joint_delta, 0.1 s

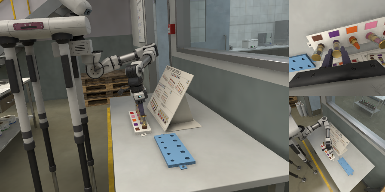R joints -8 103 94 130 88 83 58, 468 -306 72, 12 1 -99, 0 100 1, 25. Torso joints 651. Base. Camera 322 -1392 459, 14 95 -26, 98 -17 -7

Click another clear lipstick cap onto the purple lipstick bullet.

R501497506500505498499475 B500500500
